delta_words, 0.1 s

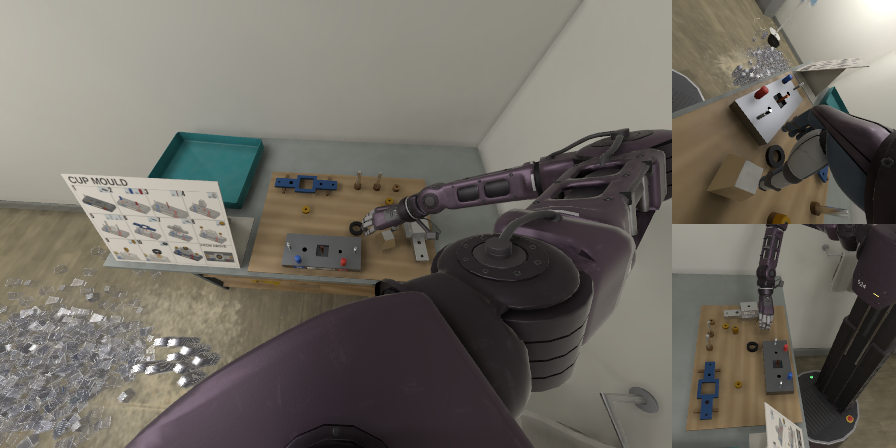R 131 600 297, 0 99 16, -99 2 -10, 67, tips 13 1 106, 17 81 107, 3 81 105, -10 82 102, -23 83 89. Base. Head -28 62. Camera 722, 0 88 47, 100 0 0

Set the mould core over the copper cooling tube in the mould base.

R right 16 down 4 away 3 tipnear 4 ccw 4 tipright 1 open 4t500496499i500502499m500501500r500501500l500500500 B500500500
